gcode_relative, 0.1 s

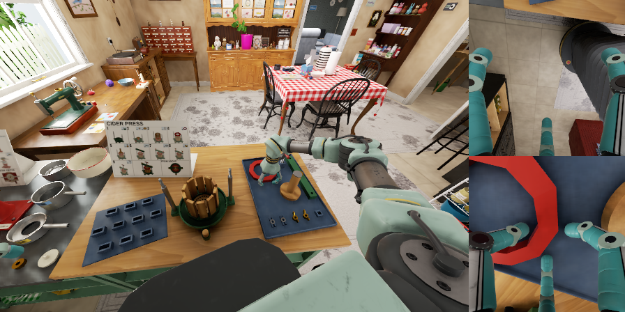R 514 -372 23, 0 0 -100, -98 20 0, 54, tips 0 -35 146, 30 18 146, -31 18 147. L 294 381 364, 0 0 -100, 36 -93 0, 142, tips 0 82 147, 71 -41 147, -71 -41 147. Base. Head -22 43. Camera 105 -21 674, 67 -27 -69, -37 -93 1

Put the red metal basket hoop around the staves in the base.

T1 G91 G1 X0.0 Y0.0 Z0.0 A0.0 B0.0 C0.0 S52.0
T1 M100 (thumb) 0.0 2.4 0.0
T1 M100 (index) -1.6 -1.0 0.0
T1 M100 (middle) 2.6 -1.4 -0.1
